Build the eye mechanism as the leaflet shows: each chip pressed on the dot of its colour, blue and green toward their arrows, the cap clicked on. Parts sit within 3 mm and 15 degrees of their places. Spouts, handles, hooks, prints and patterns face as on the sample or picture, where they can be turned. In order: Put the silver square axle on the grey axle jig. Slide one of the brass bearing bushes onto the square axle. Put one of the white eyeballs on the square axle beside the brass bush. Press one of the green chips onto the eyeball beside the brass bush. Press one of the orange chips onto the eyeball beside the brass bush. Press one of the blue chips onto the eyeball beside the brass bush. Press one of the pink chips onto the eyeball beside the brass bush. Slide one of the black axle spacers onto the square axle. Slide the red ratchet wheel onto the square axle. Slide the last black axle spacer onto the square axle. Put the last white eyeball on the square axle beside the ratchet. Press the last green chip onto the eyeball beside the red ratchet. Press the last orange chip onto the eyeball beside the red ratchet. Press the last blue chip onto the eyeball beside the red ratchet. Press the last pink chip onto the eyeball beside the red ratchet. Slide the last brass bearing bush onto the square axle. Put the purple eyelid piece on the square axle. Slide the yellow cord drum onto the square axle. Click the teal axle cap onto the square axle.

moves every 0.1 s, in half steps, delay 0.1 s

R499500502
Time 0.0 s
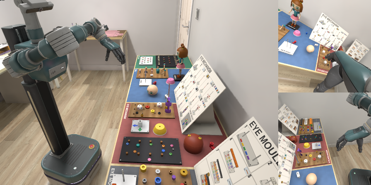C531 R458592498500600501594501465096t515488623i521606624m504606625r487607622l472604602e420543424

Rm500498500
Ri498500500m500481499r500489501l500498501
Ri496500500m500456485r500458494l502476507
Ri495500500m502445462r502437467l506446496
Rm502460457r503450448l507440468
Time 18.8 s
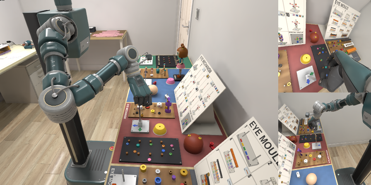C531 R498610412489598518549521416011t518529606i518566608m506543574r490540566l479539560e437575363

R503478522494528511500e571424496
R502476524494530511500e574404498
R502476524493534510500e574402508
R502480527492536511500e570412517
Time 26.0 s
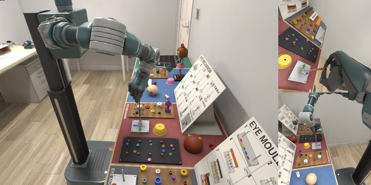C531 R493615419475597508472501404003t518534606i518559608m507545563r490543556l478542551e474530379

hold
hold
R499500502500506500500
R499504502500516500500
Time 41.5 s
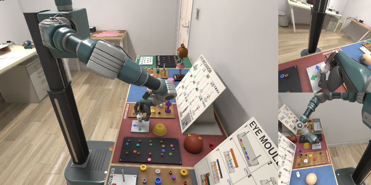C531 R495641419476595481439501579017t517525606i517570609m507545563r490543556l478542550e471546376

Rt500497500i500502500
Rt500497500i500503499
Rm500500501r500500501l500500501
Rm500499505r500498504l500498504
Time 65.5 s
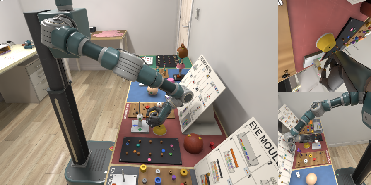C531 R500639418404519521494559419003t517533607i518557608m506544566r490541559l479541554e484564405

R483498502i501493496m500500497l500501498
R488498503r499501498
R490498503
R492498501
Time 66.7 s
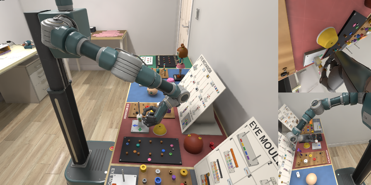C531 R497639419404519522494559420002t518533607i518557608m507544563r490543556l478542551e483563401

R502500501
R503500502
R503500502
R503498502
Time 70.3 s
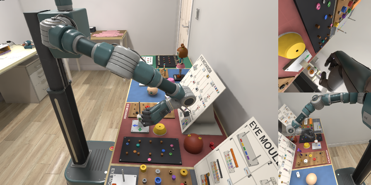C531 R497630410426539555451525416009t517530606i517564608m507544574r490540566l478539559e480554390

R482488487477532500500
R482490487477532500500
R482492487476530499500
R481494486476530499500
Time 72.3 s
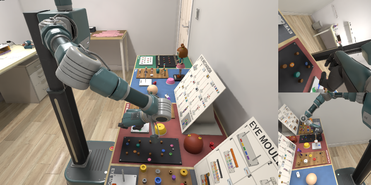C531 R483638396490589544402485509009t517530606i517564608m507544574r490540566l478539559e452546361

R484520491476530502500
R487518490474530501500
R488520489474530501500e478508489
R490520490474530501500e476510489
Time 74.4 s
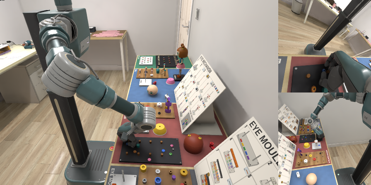C531 R479654389500600500424500565009t517530606i517564608m507544574r490540566l478539559e447549358

hold
Ri500500499
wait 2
Rt500505500i500495500
hold
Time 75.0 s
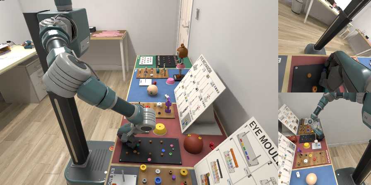C531 R480655389500600500424500565007t517531606i518563608m507544574r490540566l478539559e447549358

Ri501495500
Ri501495500
Rt501500500i500497500
Rt501499499i500498499m500500499r500500499
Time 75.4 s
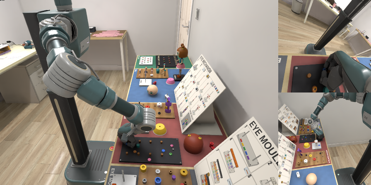C531 R480655389500600500424500565002t517534607i518558608m507544574r490540566l478539559e447549358

Rt501500498i500499498m500500497r500500497l501500498
Rt500503498i501497498
Rm500500497r500500497l501500497
Ri500497500m500500497r500500497
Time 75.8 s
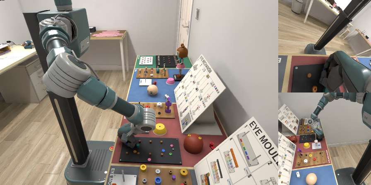C531 R480655389500600500424500565002t518534606i519558608m507544570r490540563l479540557e447549358

Rt500502499m500500497r500501498l500500498
Rl500501498
Rr500501499
R496496502501500496500
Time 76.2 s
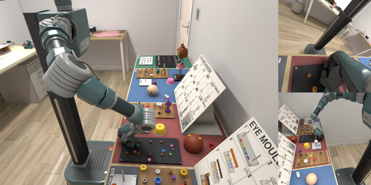C531 R480655389500600500424500565002t518534606i518558608m507544568r490541561l479540555e447549358

R496488502501502488500
R495482504503506480500
R495480506506508472500
R493482510507508468500
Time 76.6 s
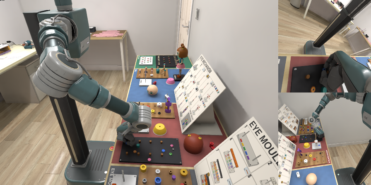C531 R480652390513599502426508567002t518534606i518558609m507544568r490541560l479541554e439546354

R494482515506510465500
R496484522505510464500
R498484526506510462500
R500486530508508463500
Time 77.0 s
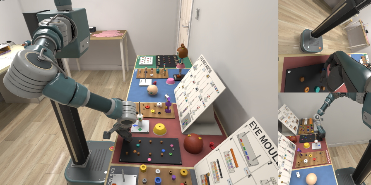C531 R480648394541591505437525573002t518534606i518558609m507544568r490541560l479541554e425544350

R502486531508508463500
R503486532506510465500
R504486535506510465500
R504488538508508463500i501496497r500501499
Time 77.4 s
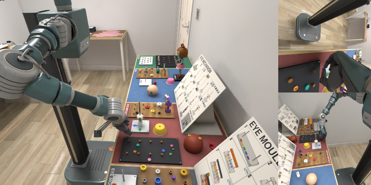C531 R482645400561579505448535578002t518534606i518558609m507544568r490541560l479541554e415543349

R504488538508508463500m500500499
R505488536506510462500t500502499
R506490535505510464500
R506488539508508466500
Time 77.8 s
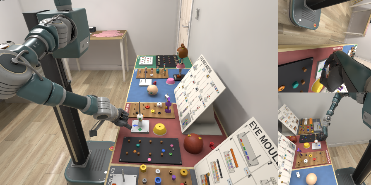C531 R484643406580560504464543583002t518534606i519558608m507544567r490542560l479541554e412543349

R504490538507506470500
R503494530504506475500e503514502
R504494528502508477500e503520502
R502494531504508471500e509522502
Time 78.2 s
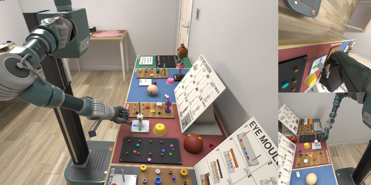C531 R486641412591542501478545587002t518534606i519558608m507544567r490542560l479541554e413546349

R505492534506508465500e524528505
R503494532508508463500
R505496526508508463500
R504498521506508465500
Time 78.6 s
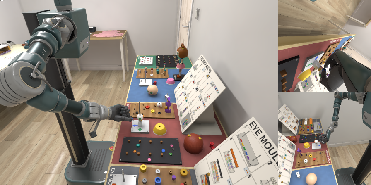C531 R487639417598520498493544589002t518533606i519558608m507544567r490542560l479541554e419553350

R505498516505508466500
R504500511505508474500
R504500505504506481500
hold
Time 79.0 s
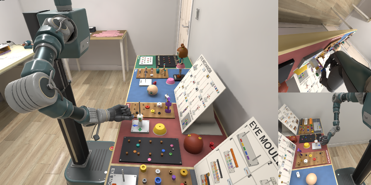C531 R488638419600501493506541591002t518533606i519558608m507544567r490542560l479541554e423560353

hold
hold
R505498504
R512498504t500505498i501495498m500500499r500500499l500500499
R516500505t500506497i501494497m500501498r500501498l500501498
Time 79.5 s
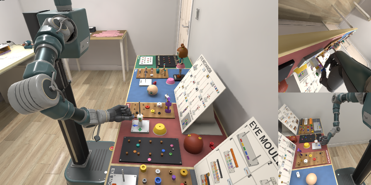C531 R489638419600500492507540591002t518534607i519558608m507544567r490542560l479541554e424561353

R514500501t500507497m500500497r500501497
R513498500i501493497m500501497l500501498
R510498500
R509500502
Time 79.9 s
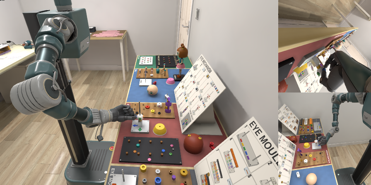C531 R492638419600500492507540591003t517534607i518557608m507545563r490543557l478542552e425561353

R506500502
hold
hold
R502500501
R497500500
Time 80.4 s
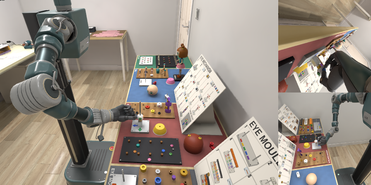C531 R492638419600500492507540591003t517533607i518557608m507545563r490543557l478542551e425561353

R496500502
R493500502
hold
R493498502
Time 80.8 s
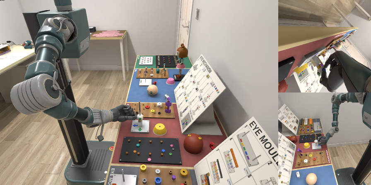C531 R492638419600500492507540591003t517533607i518557608m507545563r490543557l478542551e425561353

hold
hold
R496500502
Rt500505497i501495497r499501499
Ri501496497r499500500
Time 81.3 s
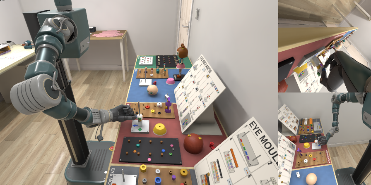C531 R491638419600500492507540591002t517534607i518557609m507545563r490543556l478542551e425561353

Ri501495497
hold
Rt500502499i500498499
R500500503t500499500i500501500
hold
R502498501t500498500i500502500
Rt500495500i499507500m500499503r500500502l500499502
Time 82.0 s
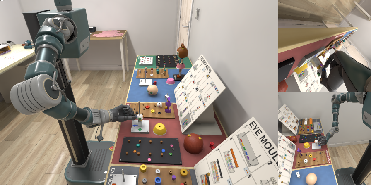C531 R492638419600500492507540591004t517533607i518558608m507545563r490542557l478542551e425561353

Rt500497500m500500506r500499504l500499503
Rm500500506l501498505
Rt501500500m499500506r501497504l501499503
Rm499499505r500498504l500500503
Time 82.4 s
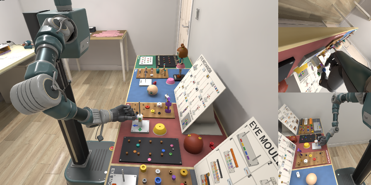C531 R492638419600500492507540591010t517529607i517565608m506544570r490541561l478540556e425561353

Rm500499504l500500502
Ri500499499m500500502r500500502
Rm500500501r500500502l501500501
Rl501500501
Rr500501501
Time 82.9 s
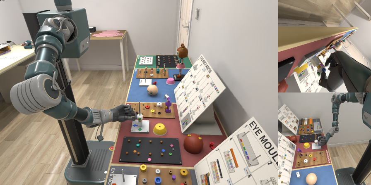C531 R492638419600500492507540591010t518529607i518564608m506543574r490539565l479540559e425561353

R495498504r500501501l500499501
R482498504497498500500
R472498501492492504500
R472496497484486511500
R482494491478480513500
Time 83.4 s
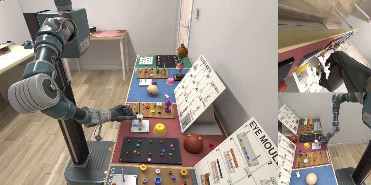C531 R488638419600503498501546589010t518529607i518564608m506543574r490540566l478539559e422558352

R491492486474478515500
R499490482472476517500
R504490481473478520500
R509490482473478520500
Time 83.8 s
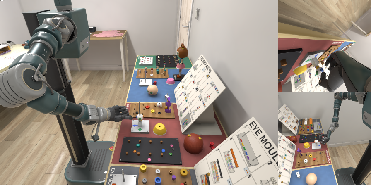C531 R487637416598514511483559579010t518529607i518564608m506543574r490540566l478539559e415549349

R513490480473478520500
R515492484476478519500
R512494487481484516500
R512496491483488512500
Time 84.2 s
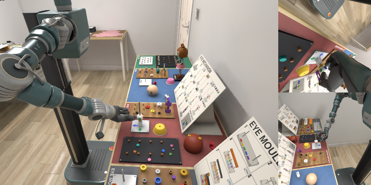C531 R489636412593530522463568563010t518529607i518564608m506543574r490540566l478539559e412545349

R510496493484490511500
R516496492482488514500
R521494488477484518500
R526496485474480521500
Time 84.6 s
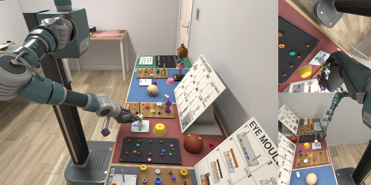C531 R493636409586544526449572548010t518529607i518564608m506543574r490540566l478539559e414544349

R529498482473480522500
R533500480473480522500
R536502479473480522500e557502508
R538504479473480522500e566502512
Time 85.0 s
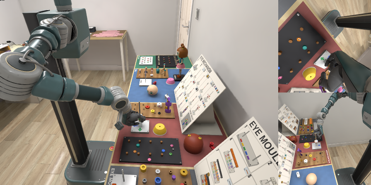C531 R500636404574562528433569525010t518529607i518564608m506543574r490540566l478539559e423545350

R538508479473480522500e572502517
R540510477475480524500
R542510477475480524500
R547512478475480524500
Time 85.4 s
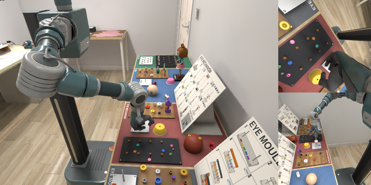C531 R508639399558577525420560502010t518529607i518564608m506543574r490540566l478539559e439546354

R547514478475482524500
R548514476475482524500
R546516475475480524500
R546518475476480522500
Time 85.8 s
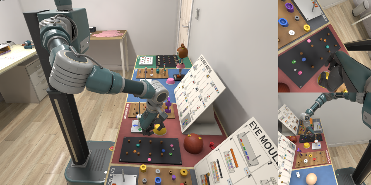C531 R518643393540590517412543481010t518529607i518564608m506543574r490540566l478539559e456548363

R544518475476480522500
R540516477475480524500
R538516479475480524500
R535516484475480524500
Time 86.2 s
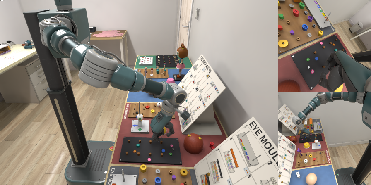C531 R526647388523597506411523462010t518529607i518564608m506543574r490540566l478539559e471552377

R528514486475480524500
R519510492480482520500
R510506497484486515500
R503502500490490510500
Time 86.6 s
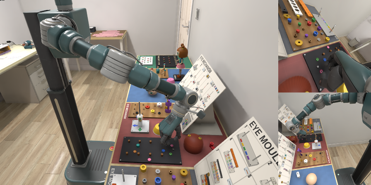C531 R530650385508600494414503449010t518529607i518564608m506543574r490540566l478539559e480557391

hold
hold
hold
hold
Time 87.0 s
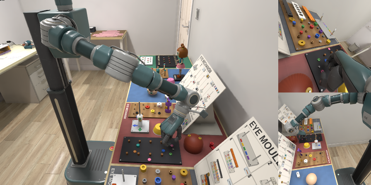C531 R530650385506600492415501447010t518529607i518564608m506543574r490540566l478539559e480558392

R498506503
R496514505
R496518505
R498516503498500499500
R499514502
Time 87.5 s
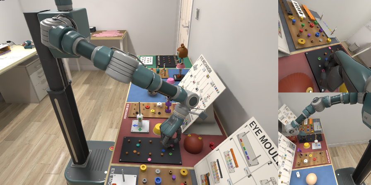C531 R530653385506600492415501447010t518529607i518564608m506543574r490540566l478539559e481561394

R497510500
hold
hold
hold
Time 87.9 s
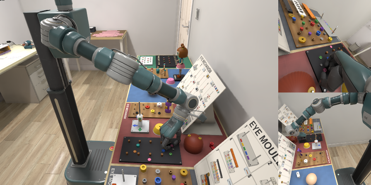C531 R530655385506599492415501447010t518529607i518564608m506543574r490540566l478539559e481562395

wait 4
Rt500505500i501495500
hold
Ri501495500
Rt500502500i500495500
Ri500495500
